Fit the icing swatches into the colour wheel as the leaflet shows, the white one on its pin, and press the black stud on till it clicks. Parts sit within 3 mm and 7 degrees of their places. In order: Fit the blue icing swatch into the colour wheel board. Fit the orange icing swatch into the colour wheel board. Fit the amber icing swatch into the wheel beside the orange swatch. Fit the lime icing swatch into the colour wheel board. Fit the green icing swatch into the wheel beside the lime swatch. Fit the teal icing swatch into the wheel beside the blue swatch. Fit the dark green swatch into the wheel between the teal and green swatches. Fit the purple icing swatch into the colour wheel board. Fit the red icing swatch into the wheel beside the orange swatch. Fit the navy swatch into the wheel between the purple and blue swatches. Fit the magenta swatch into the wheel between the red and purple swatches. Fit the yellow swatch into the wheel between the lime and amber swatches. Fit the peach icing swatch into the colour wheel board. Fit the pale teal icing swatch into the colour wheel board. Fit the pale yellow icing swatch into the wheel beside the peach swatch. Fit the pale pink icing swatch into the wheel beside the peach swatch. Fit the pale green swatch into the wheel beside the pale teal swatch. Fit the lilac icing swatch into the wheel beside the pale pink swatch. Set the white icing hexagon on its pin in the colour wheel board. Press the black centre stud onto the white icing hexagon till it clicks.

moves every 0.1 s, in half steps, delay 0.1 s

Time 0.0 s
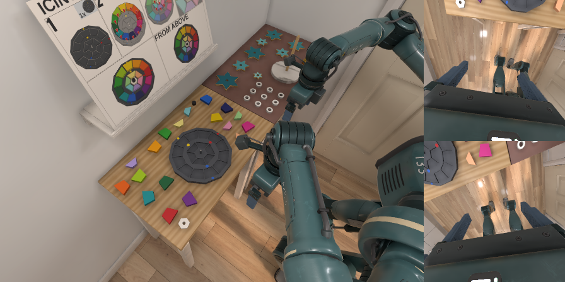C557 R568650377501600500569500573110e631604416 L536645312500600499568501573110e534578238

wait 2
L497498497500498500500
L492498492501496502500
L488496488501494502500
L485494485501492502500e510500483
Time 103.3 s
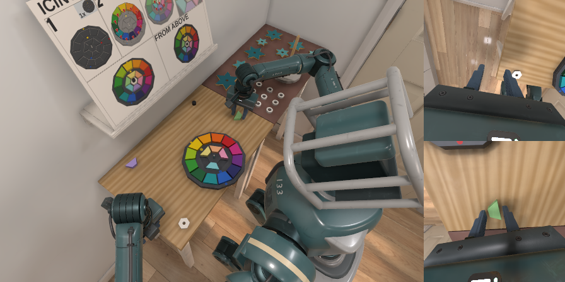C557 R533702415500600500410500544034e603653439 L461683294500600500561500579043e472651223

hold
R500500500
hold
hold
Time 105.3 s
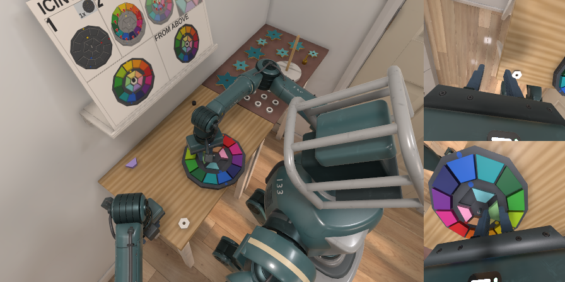C557 R499695362500600500408500462021e549648417 L461683294500600500561500579043e472651223

hold
hold
R500510500
R499520498499502498500
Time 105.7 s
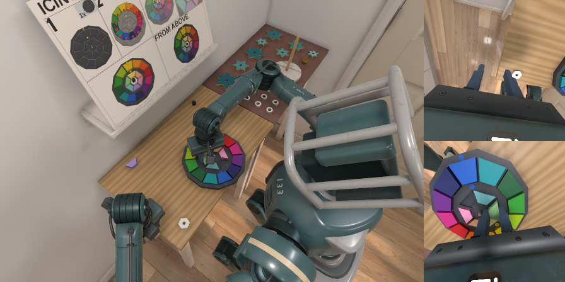C557 R499695361499600500408500461021e549648417 L461683294500600500561500579043e472651223

R499522498
R500518500
R500512500
hold
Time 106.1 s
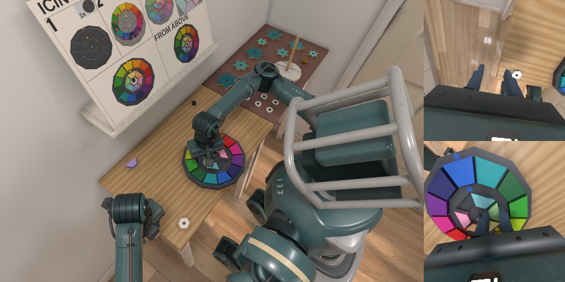C557 R499700361500600500408500462021e548650417 L461683294500600500561500579043e472651223

hold
R500500500500500500510
hold
hold
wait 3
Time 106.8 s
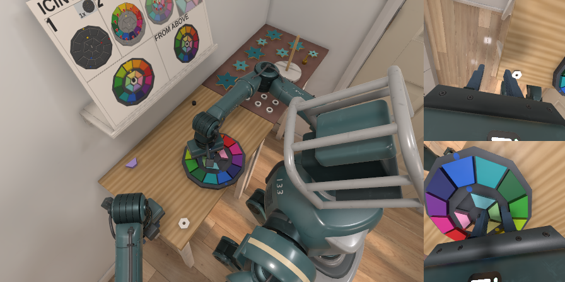C557 R499700361500600500408500462031e548650417 L461684294500600500561500579043e472651223

R500490500
R500474500
R498462505
R497458517
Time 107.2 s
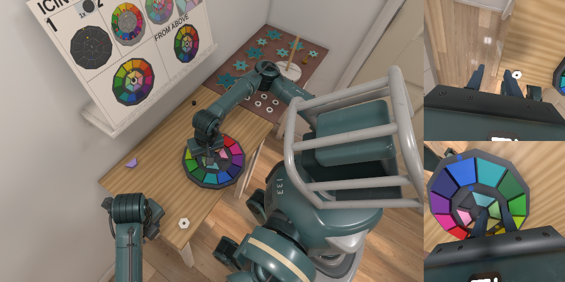C557 R499696361500600500408500462031e548649417 L461683294500600500561500579043e472651223

R506460534500498500500
R523464551
R544470566 L495504513500490500516
R561476578 L484514538500474500500
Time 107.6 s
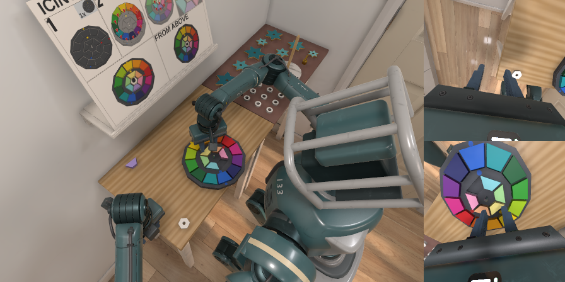C557 R502688370500600500408500461031e553645420 L461684294500600500561500579043e472651223

R575482589 L471524563500456500500
R584486596 L462530582500440500500
R592490599 L456534598502428499500e458496588
R596492598 L453534611502422499500
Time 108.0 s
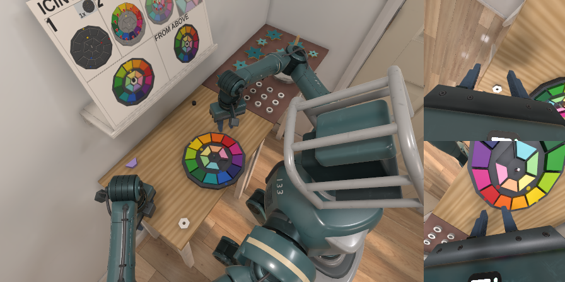C557 R519684389500600500408500461031e574645433 L454689309501600500528500596059e465651234

R596496598 L450532619500418500500
R595498596 L450532620500416500500
R590500589 L452528620501418502500
R583500579502502499500 L456520613501424502500
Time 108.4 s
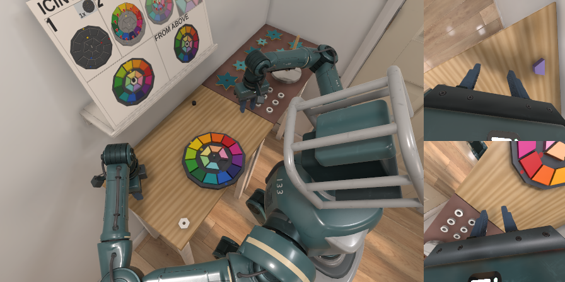C557 R540683410500600499408500461031e603648438 L443696334501600499467501594059e458652259

R572502569 L462512598503436501500
R557502556 L469506579503448501500
R536500537 L479502555501464502500
R515500515
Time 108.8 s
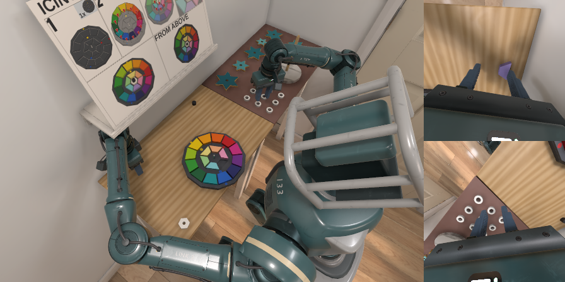C557 R555683423500600500407500462031e624651436 L436699354501600500429501571059e458653281

R503500503 L498498505
hold
hold
hold
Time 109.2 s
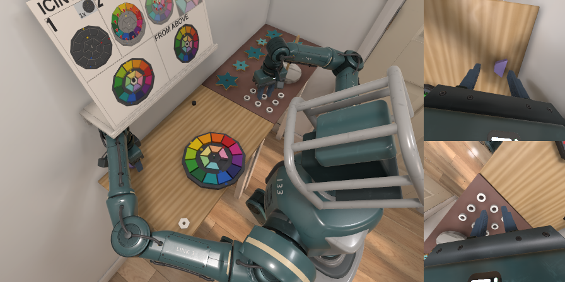C557 R556683424500600500408500462031e626651435 L436699356500600500427500568059e459652285

L497512499500498500500e500498496
L497524497
R500502500 L499522498
L500516500500500500460
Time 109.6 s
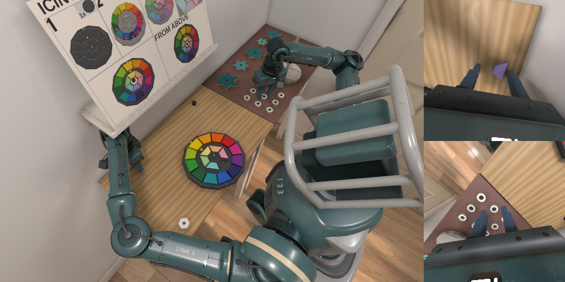C557 R556683424500600500407500462031e626651435 L435702355500600500426500568059e459652285

L500506500500500500460
L499500498500500500460
hold
hold
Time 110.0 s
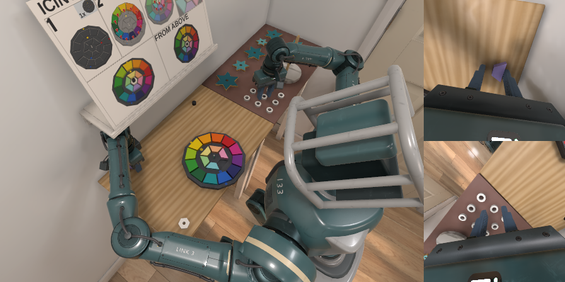C557 R556683424500600500407500462031e626651435 L435703355500600500426500568035e459653284

hold
hold
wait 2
L500490500500500500496
L504480500500504500500
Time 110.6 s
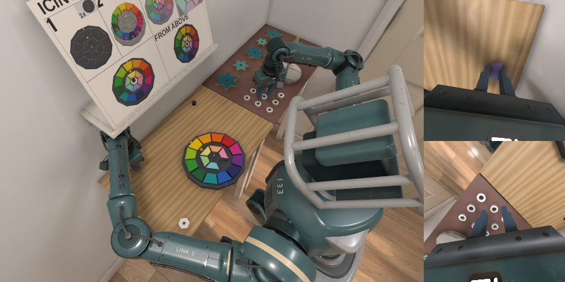C557 R556683424500600500407500462031e626651435 L435703355500600500426500568021e459653284

L523480497500522500500
L542488490500546500500
L562492486500568500500
L580492484500582500500e496496471
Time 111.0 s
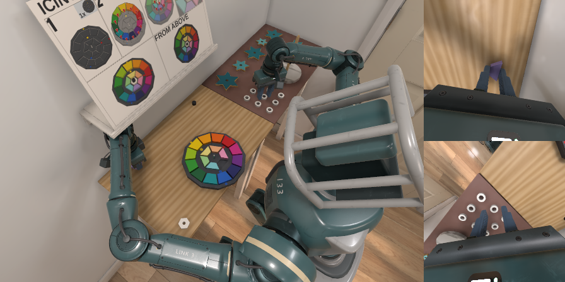C557 R556683424500600500407500462031e626651435 L440699354500600500439500580021e458652282

Re502498499 L596490484500596500500e497494473
L605486484500604500500e498496481
L612484486500606500500e499496494
L618482489498608501500e501496506
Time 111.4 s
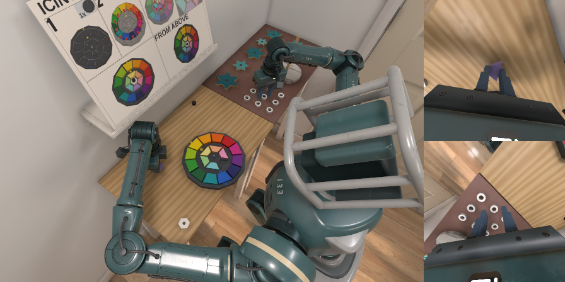C557 R556683424500600500407500462031e626651435 L460697351499600501505499600021e458652276

L619482493497608499500e503490521
L617484498497608499500
L613486503498610501500
L608490507500608500500
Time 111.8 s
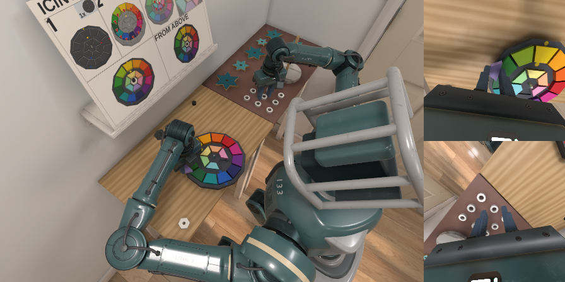C557 R556683424500600500407500462031e626651435 L485693349500600500576500565021e458650280

L596496514500606500500
L582500518500602500500
L567506523500596500500
L549510526500584500500e517506547
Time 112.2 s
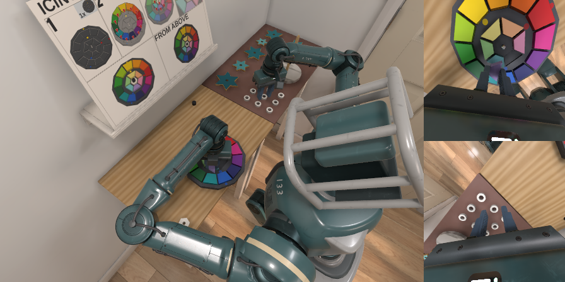C557 R556683424500600500407500462031e626651435 L506692352499600500599501490021e461650293

L526514530500568500500e514506536
L508514529500550500500e511508526
L499510518500526500500e505506511
L499502507500508500500e502502504
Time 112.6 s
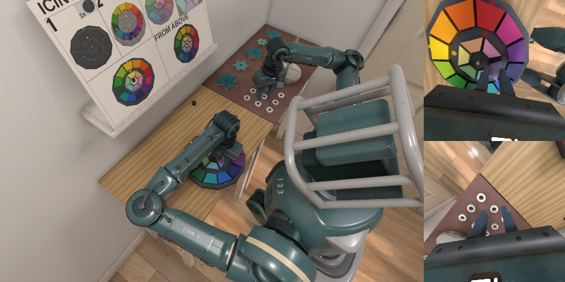C557 R556683424500600500407500462031e626650435 L513695358500600500581500441021e465652302

Le500496500
hold
hold
L499510498500498500500
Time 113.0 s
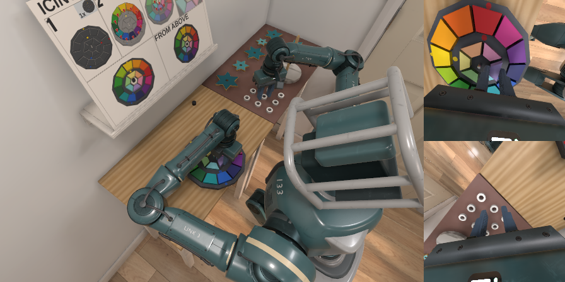C557 R556683424500600500407500462031e626651435 L513695359500600500579500438021e465652302

L499520498
L500522500
L500518500
L500512500
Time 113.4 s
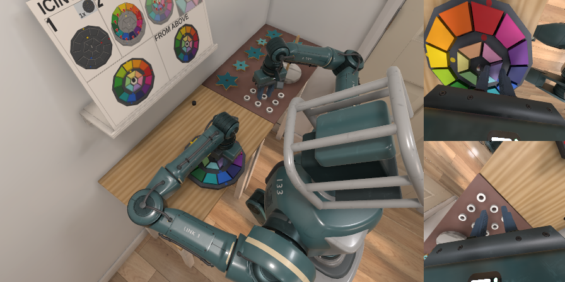C557 R556683424500600500407500462031e626651435 L513698359500600500579500439021e465654302

L500506500
hold
hold
L500502500500500500510
hold
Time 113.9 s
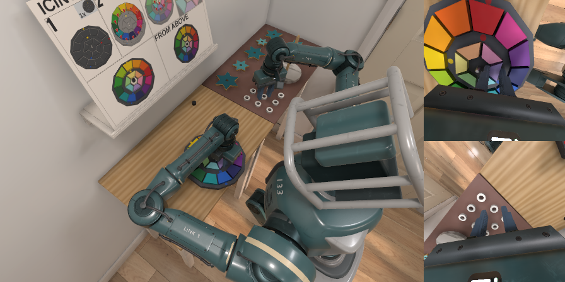C557 R556683424500600500407500462031e626651435 L513700358500600500579500439021e465654302

hold
hold
L500490500
L500472500
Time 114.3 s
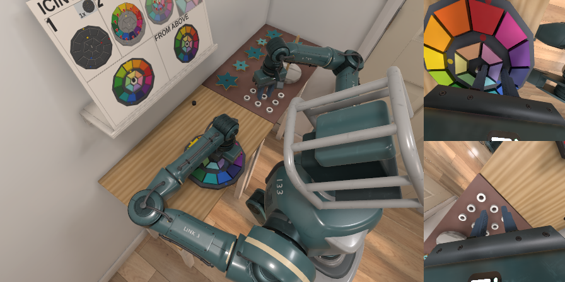C557 R556683424500600500407500462031e626651435 L513700358500600500579500439031e465655302

L494466487500498500515
L486472463500496500500
L472480438500492500500
L461488421500490500500
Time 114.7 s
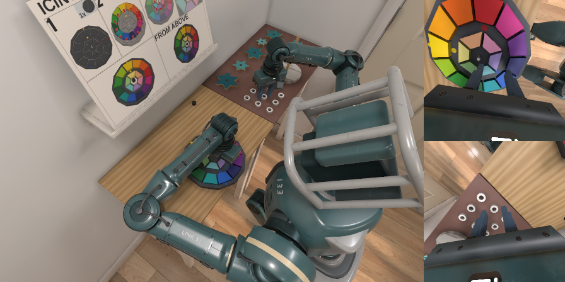C557 R556683424500600500407500462031e626651435 L511693353500600500580500441046e463652299

L450498411500490500500
L444504402500490500500
L440508400500488500500
L440512400498486501500
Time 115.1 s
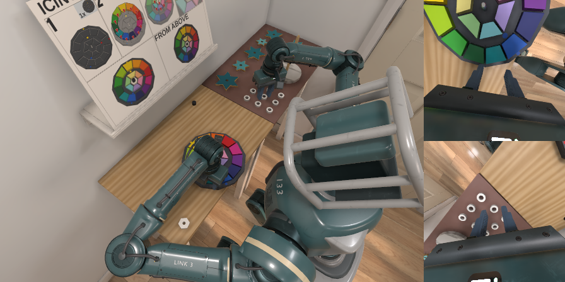C557 R556683424500600500407500462031e626651435 L499693333500600501585501447046e458653276

L442514403498488501500e514504365
L445514411497490499500
L451514423499490498500
L460512439500492500500
